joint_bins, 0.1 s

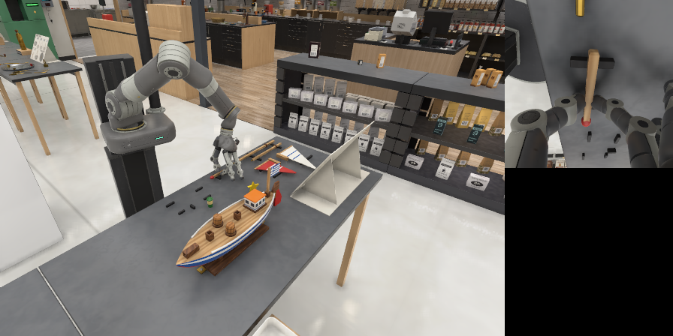R joints -20 53 53 122 133 -75 -57, 293 321 26, 17 -30 -94, 95 31 7, 5, tips 0 -16 175, 30 107 171, 0 12 178, -30 105 172. Torso joints 815. Base. Camera 1353 -191 776, -71 46 -53, 54 84 1

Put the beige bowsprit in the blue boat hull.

130 125 130 129 131 127 126 0 128 127 129 128 128 128 128 130 129 128 125 130 128 128 128 128
